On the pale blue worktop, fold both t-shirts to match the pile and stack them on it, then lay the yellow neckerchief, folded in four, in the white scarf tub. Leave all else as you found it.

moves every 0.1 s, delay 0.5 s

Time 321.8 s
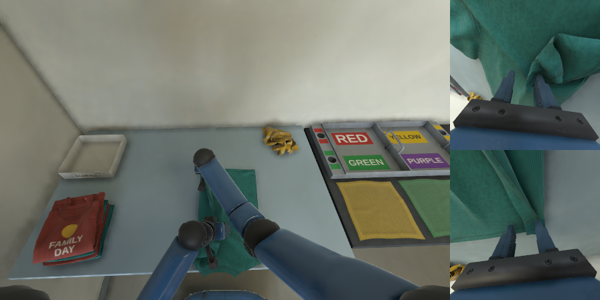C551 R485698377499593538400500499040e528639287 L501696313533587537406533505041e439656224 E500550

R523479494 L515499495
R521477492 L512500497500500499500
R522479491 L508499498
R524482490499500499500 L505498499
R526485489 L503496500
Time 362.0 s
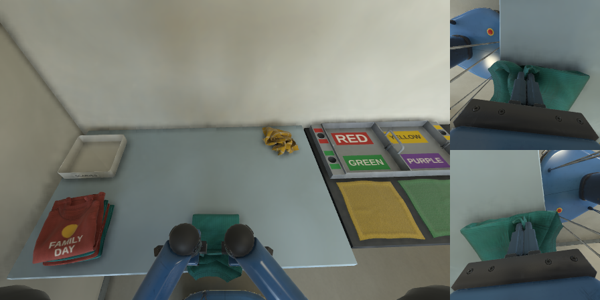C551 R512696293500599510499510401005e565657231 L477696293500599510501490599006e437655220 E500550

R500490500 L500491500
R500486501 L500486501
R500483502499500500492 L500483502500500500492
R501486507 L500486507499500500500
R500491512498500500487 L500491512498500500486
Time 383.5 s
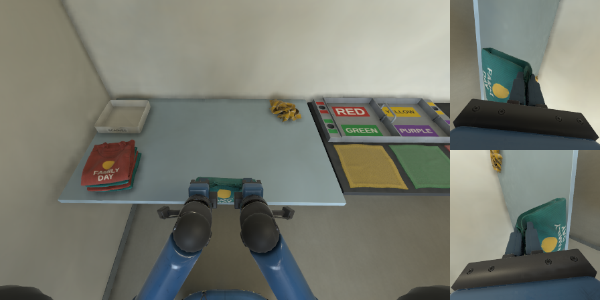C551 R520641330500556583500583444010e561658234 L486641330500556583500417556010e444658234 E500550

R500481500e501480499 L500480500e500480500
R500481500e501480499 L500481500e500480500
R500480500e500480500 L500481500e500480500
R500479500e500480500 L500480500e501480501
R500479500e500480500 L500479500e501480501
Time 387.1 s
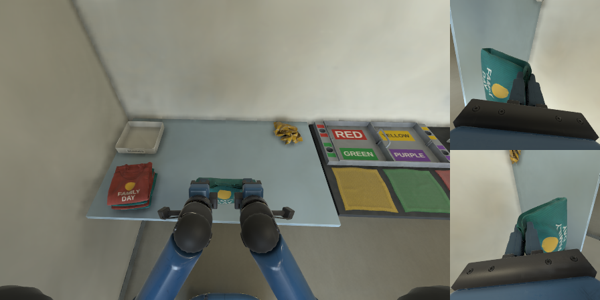C551 R520642330500556583500583444010e561658234 L486642330500556583500417556010e443658235 E500550

B538545524
B538545524
B538545524
B536543523
B533539521
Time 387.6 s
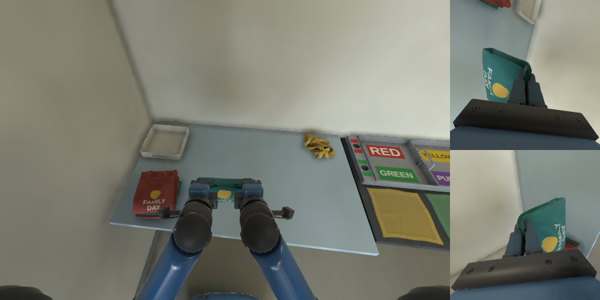C551 R520642330500556583500583444010e561658234 L486642330500556583500417556010e444658234 E500550

B530535519
B527531517
B523526514
B518520511
B512514508
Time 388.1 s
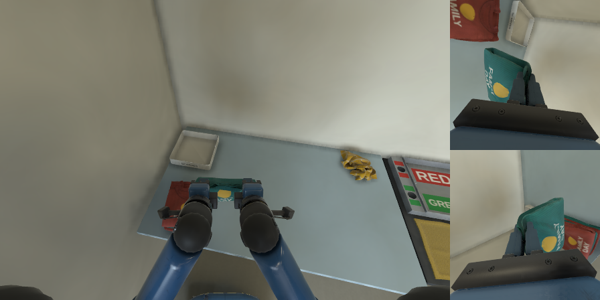C551 R520642330500556583500583444010e562658233 L487642330500556583500417556010e445658233 E500550

B506507504
hold
hold
hold
hold
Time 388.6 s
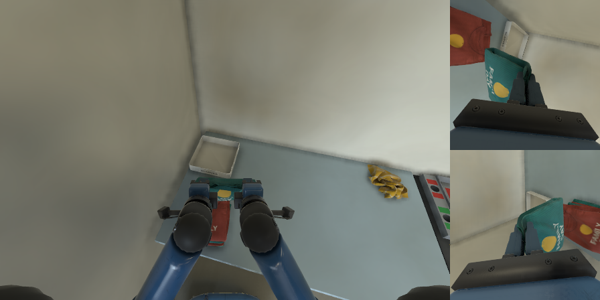C551 R521642330500556583500583444010e564658232 L487642330500556583500417556010e446658233 E500550

hold
hold
hold
hold
hold
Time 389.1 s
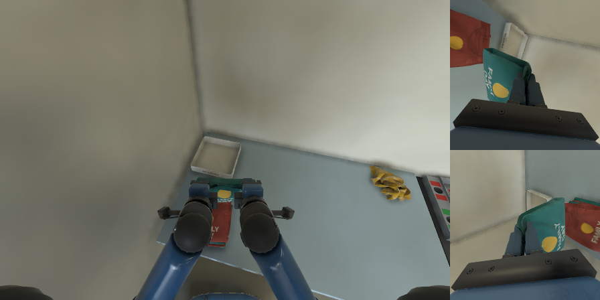C551 R520642330500556583500583444010e561658234 L486642330500556583501417556010e443658235 E500550

R501499499 L501499499
R500495500e500496500 L500495500e500496500
R499489500e500489500 L499489500e500489500
R499486500e500485499 L499486500e500485500
R500488500e501487499 L500488500e500487500
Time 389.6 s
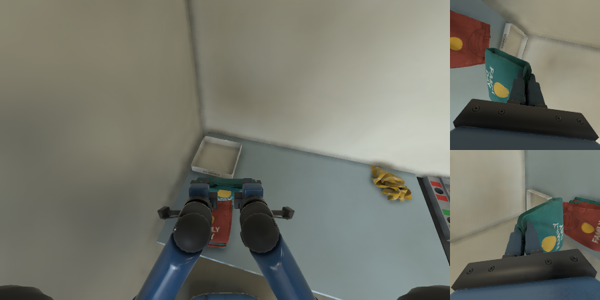C551 R520642330500556583500583444010e562658233 L486642330500556583500417556010e444658234 E500550

hold
hold
hold
hold
hold
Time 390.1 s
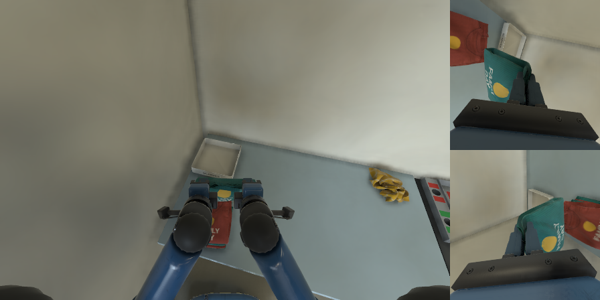C551 R520642330500556583500583444010e562658233 L486642330500556583500417556010e444658234 E500550

hold
hold
R497505498498500500500 L497505499498500500500
R493511497496501500500 L493511498496501500500
R489516496495502500500 L489517497494502500500
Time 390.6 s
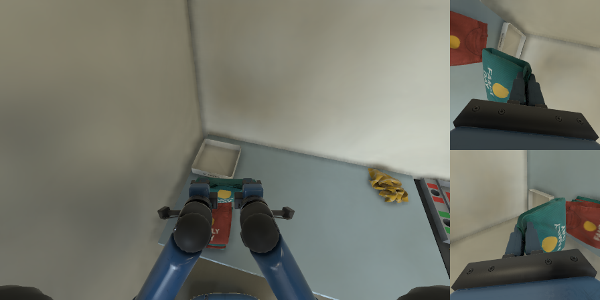C551 R520642330500556583500583444010e562658233 L486642330500556583500417556010e444658234 E500550

R486520494493502500500 L486520495493502500500
R485521492492502500500 L485521494493501500500
R485521490492502500500 L486521492492501500500
R486521488492502501500 L486520491491502500500
R487520487491502501500 L487520490492502501500
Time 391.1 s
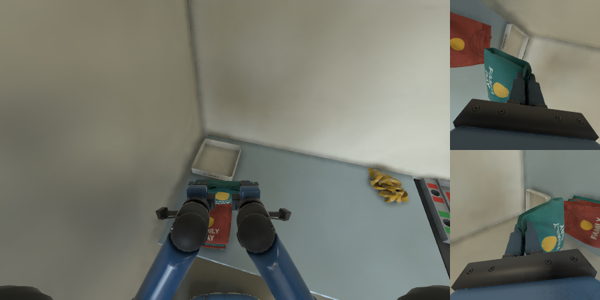C551 R517647329501560580499580440010e561658235 L483647330501560580501420560010e442657231 E500550

R487519487491502500500 L487519488492502501500
R487518485491502500500 L487518488491502501500
R487518483490502501500 L487518486490502501500
R487517482490502501500 L487517484490503501500
R487515480490502501500 L488515483490503501500
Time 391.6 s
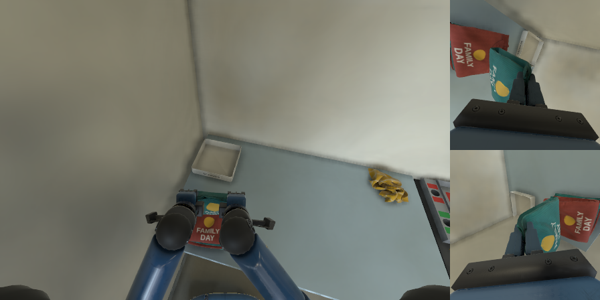C551 R510657324504570571496572430010e560658237 L476657326504570571503429570010e441656225 E500550

R489513479490502501500 L489514482490502501500
R490512480491502501500 L490512483491502501500
R492509483492502501500 L492509485492502501500
R494506487494501501500 L494506488494501501500
R496504491496501501500 L496504492496500500500
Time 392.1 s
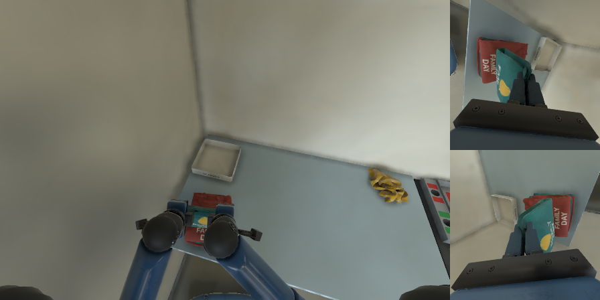C551 R502668314506582556492557418010e556658240 L469668317506582556509443582010e441655217 E500550

R498502495 L498502496498500500500
R499501498499500500500
R500500500
hold
hold
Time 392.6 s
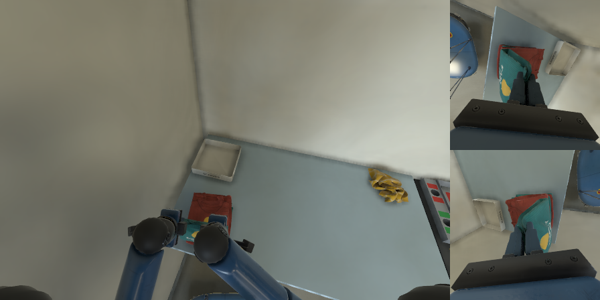C551 R498673306506589545489546412010e554658241 L465673310506589545511454588010e442654214 E500550

hold
hold
L499500500
hold
L500500500
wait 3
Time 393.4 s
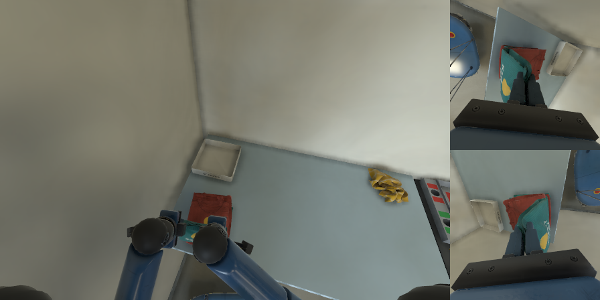C551 R498673305506589545489545412010e554658241 L464673310506589545511455588010e442654213 E500550

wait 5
R500506500499500500500 L500506501499500500500
R500512502498500500500 L500512502498500500500
R501516506496500501500 L501516505496500501500
R502518510494500501500 L501518510494500501500
R502515516494500501500 L502515516493500501500
R502510520493500501500 L503510520493500501500
R503507522493500501500 L503507522494500501500
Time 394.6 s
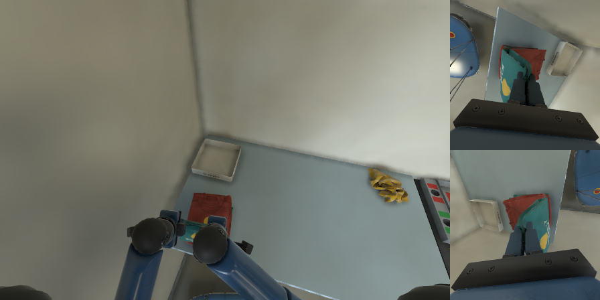C551 R498675305506590544489544411010e555658241 L464675310506590544511456589010e442654214 E500550

R503506522494500501500 L503506523494500501500
R503507521495500501500 L503507521494500501500
R503509520494500501500 L503509520494500501500
R503511519494500501500 L502511519494500501500
R502512519494500501500 L502512519493500500500
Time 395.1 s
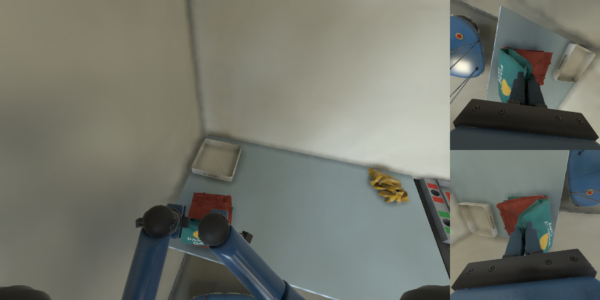C551 R499682313504594534488534407010e551658245 L465683318504594534512466593010e446657227 E500550

R502513519494500501500 L503513518493500500500
R503514518494500501500 L503514518494500501500
R503514517494500500500 L502514518494500501500
R502515517493500500500 L502515517494500501500
R502515516493500501500 L502515516493500501500
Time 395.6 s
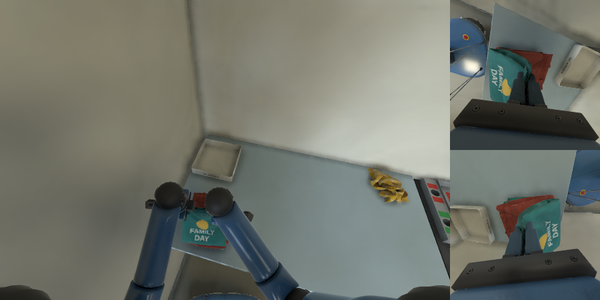C551 R501687324503597524487524404010e547657252 L467687328503597524512476596010e449658241 E500550

R502515515492500502500 L502515515492500501500
R502516515492500501500 L502516515492500501500
R502517515492500501500 L502517515492500501500
R502518514492500501500 L502518514491500501500
R502518513491500501500 L502518513491500501500
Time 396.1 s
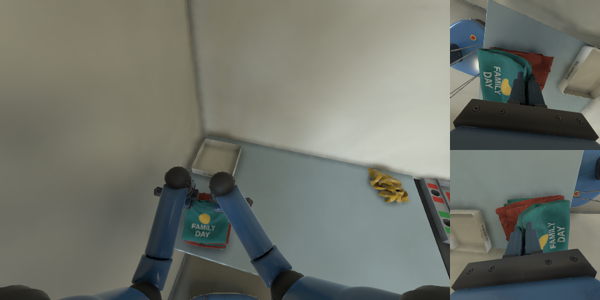C551 R502696335502599510487510401010e542654263 L468696339501599510513490599010e453656259 E500550

R502519512491500501500 L502518512492500501500
R501519511492500502500 L501519511492500501500
R501517509493500502500 L501517509493500501500
R501515507494500501500 L501515507494500501500
R501511505495500500500 L501512504495500501500
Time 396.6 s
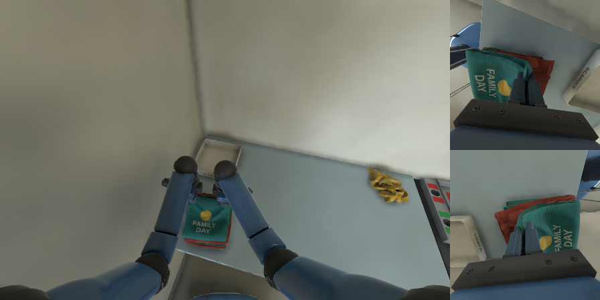C551 R503706343500600494487494401010e539648276 L469706348499600493513507599010e455651274 E500550

R500507503497500500500 L501507503497500501500
R500503501 L500503501
hold
hold
R500500500499500500500
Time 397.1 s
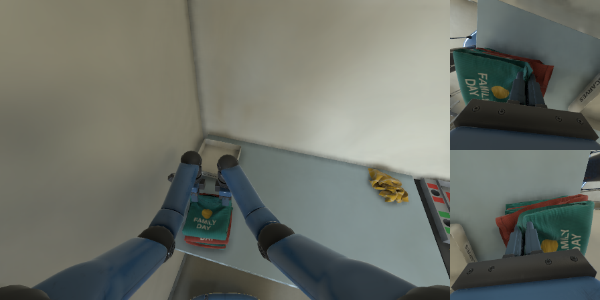C551 R504716348497598480488480403010e536640289 L470716353498598480513521597010e458643288 E500550

R500500500
L500500500499500500500
hold
hold
hold
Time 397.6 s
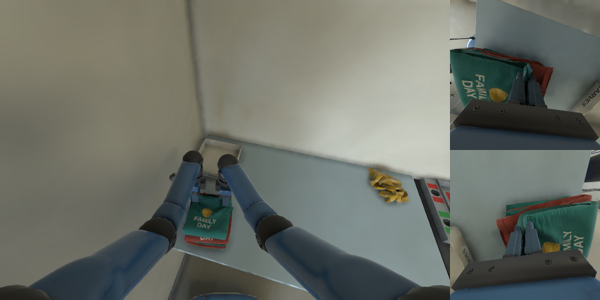C551 R504717349497598478488478403010e535639291 L470717353497598478512522597010e458643289 E500550

hold
L500500500
hold
hold
hold
